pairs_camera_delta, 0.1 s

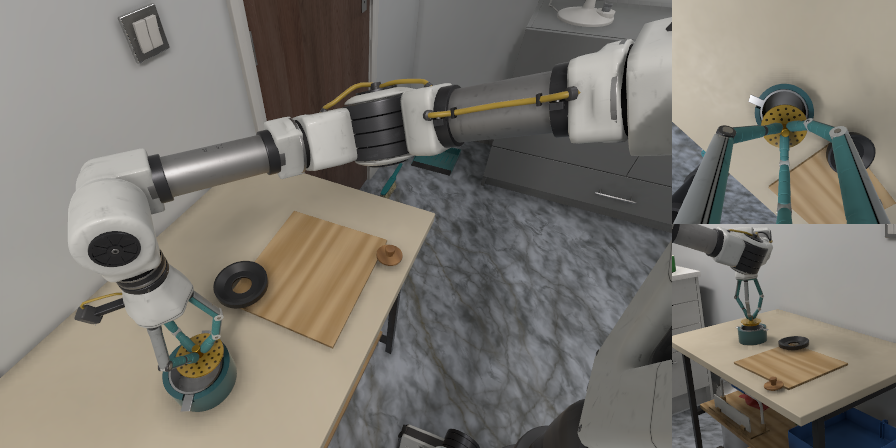R -226 204 622, 4 69 72, 10 -72 69, 8, tips 0 -8 198, 10 5 199, -9 6 199. Camera 680, -5 -69 -72

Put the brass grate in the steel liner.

position x=-12 y=+11 z=+3 rotation rx=+0.9 ry=-0.2 rz=+0.2 grip=+7 thumb thumb_x=+0 thumb_y=+16 thumb_z=-7 index index_x=-26 index_y=-13 index_z=-12 middle middle_x=+24 middle_y=-12 middle_z=-11
